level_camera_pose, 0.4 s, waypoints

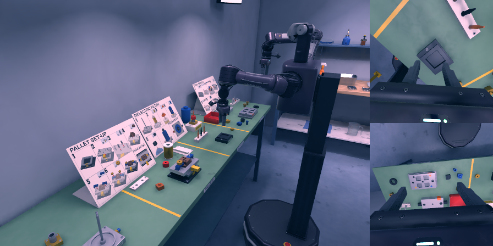R 611 387 1842, 0 100 0, -52 0 -85, 110. L 239 627 1468, 0 100 0, -24 0 97, 48. Base. Camera 766, -1 39 92, 100 2 0
R653597710500600500448500415110 L560657617500600500476500597048 B500500500

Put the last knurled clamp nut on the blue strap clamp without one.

R653597711500600500448500415110 L576659641500600501438499579048
